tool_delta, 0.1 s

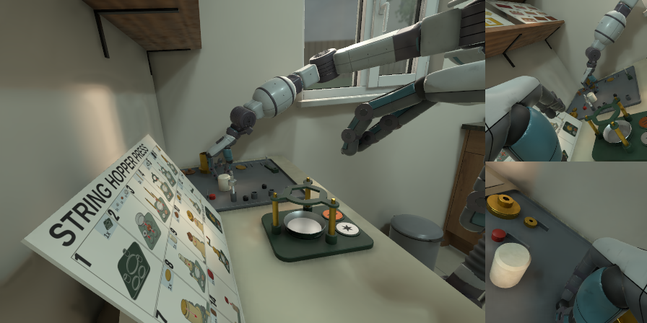R -114 317 845, 0 100 0, -97 0 -23, 2, tips 21 41 153, 24 74 155, 9 54 85. L 197 110 251, -27 90 35, 54 45 -71, 119, tips 21 14 152, 30 -130 154, 6 -130 154. Base. Camera 344, -2 30 95, 100 7 0

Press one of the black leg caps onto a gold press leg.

R500500496500500500498t501512497i502487496m500500497 L500500500t500500500i500500500m500500500 B500500500
